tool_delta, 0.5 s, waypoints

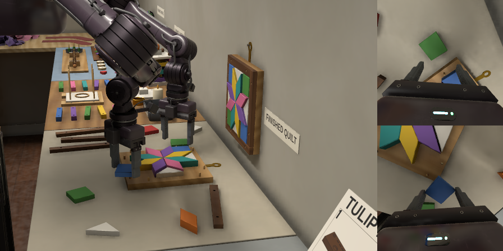R -157 528 1222, 0 100 0, 69 0 -73, 76. L -30 556 1524, 0 100 0, 84 0 -54, 83. Base. Camera 600, 0 32 95, 100 -1 0

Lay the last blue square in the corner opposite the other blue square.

R567476508499500471496 L529493473500500486465 B499500500
